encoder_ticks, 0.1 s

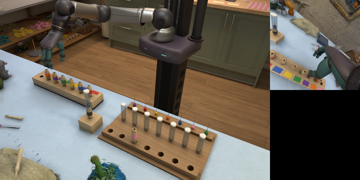R joints 68 91 110 88 -98 72 10, 617 -179 188, 1 0 -100, 99 16 1, 55, tips 15 12 124, 24 81 125, 6 82 126, -10 40 66, -21 39 59. Torso joints 767. Base. Camera 1062 639 666, -63 -52 -58, -64 77 1
2817,3079,3294,3048,929,2871,2167,55,15,12,124,24,81,125,6,82,126,-10,40,66,-21,39,59,767,0,0,2048

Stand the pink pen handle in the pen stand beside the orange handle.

2759,3053,3284,3101,900,2881,2289,55,15,11,124,24,82,125,6,82,126,-10,40,67,-21,39,59,766,0,0,2048
